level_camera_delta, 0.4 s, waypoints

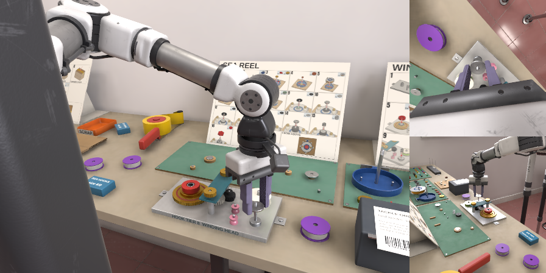R 85 356 495, 1 100 0, -87 0 -49, 33. Base. Camera 411, -2 38 92, 100 5 0

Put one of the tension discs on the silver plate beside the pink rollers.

R500529500500500500467 B500500500
